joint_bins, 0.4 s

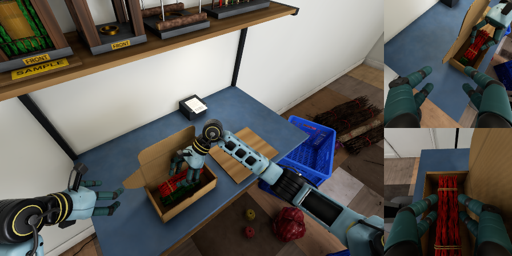R joints 53 16 -31 77 -107 93 -142, 560 -38 124, 1 65 -76, 100 -2 -1, 35, tips 19 -25 131, 19 25 131, -19 28 131, -19 -28 131. L joints 62 36 -28 88 -103 97 -108, 582 181 240, 29 -52 -80, -82 -57 8, 57, tips 19 37 131, 19 -37 131, -19 -37 131, -19 37 131. Torso joints 655. Base. Camera 271 112 743, 55 -40 -74, -58 -81 0

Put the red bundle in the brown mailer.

128 128 128 127 128 128 128 80 128 128 128 128 128 128 128 126 127 128 130 127 128 128 128 128 128 128 128 131 128 128 128 128 128 128 128 128 128 128 128 128 128 128 128 128
